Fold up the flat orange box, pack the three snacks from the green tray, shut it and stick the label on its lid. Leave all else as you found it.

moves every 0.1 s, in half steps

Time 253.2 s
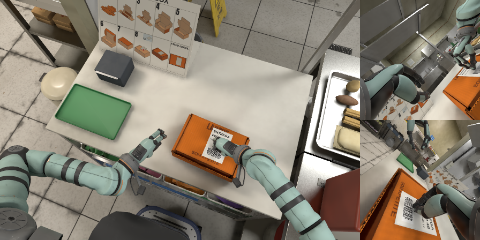C568 R527723314481596520431473568000t512538603i518542606m503541605e584673228 L480701315545571555455571446020t512477605i517445605m504444605e377686294

hold
hold
R495502494
R492490484
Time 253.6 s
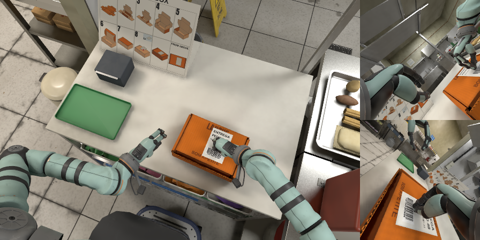C568 R526723314481596519431473568000t512537603i518542606m503541605e584673228 L480701315545571555455571446020t512477605i517445605m504444605e376686294

R485486472
R481490460
R484502465
R491512478
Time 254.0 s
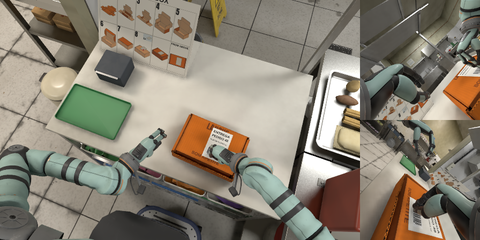C568 R523723307481596519431473568000t512537603i518542606m503541605e586672224 L480701315545571555455571446020t512477605i517445605m504444605e376686294

R494516489
R496516497
R497516499
hold
